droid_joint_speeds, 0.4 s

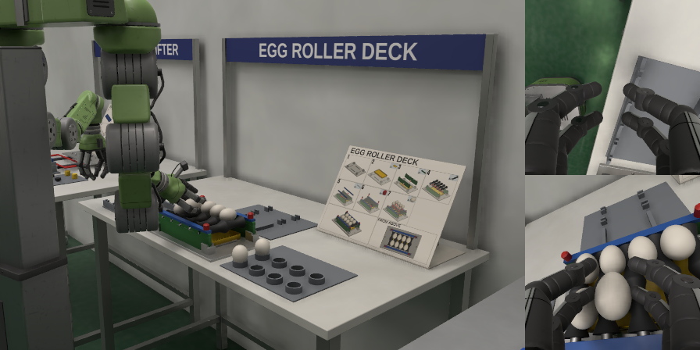R joints -46 -30 44 86 110 76 -28, 505 0 976, 86 -8 -51, -30 -89 -36, 33, tips 18 -24 147, 18 25 147, -18 26 147, -18 -26 147. L joints 32 15 51 41 128 137 -87, 517 474 989, 0 0 -100, 100 -5 0, 22, tips 18 18 147, 18 -19 147, -18 -19 147, -18 19 146. Torso joints 796. Base. Camera -735 -1071 1434, 81 54 -23, 55 -83 0

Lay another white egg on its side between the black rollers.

[0.01, 0.03, -0.07, -0.06, 0.01, -0.08, 0.08, 0.74, 0.000, 0.000, 0.000, 0.000, 0.000, 0.000, 0.000, -0.003, -0.003, 0.000, 0.002, -0.002, 0.00, 0.00, 0.00, 0.00, 0.00, 0.00, 0.00, 0.83, 0.000, 0.000, 0.000, 0.000, 0.000, 0.000, 0.000, 0.000, 0.000, 0.000, 0.000, 0.000, 0.000, 0.000, 0.000, 0.000]
